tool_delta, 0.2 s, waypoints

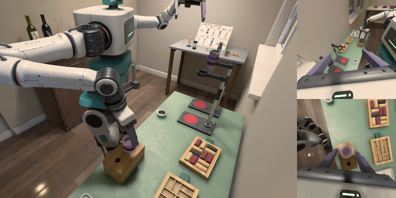R -53 463 416, 19 97 14, 59 0 -81, 77. L 217 106 906, -6 56 -83, -100 -4 4, 128. Base. Camera 1390, 3 57 82, 100 -5 0

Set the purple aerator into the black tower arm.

R498500507 L500500500 B500500500
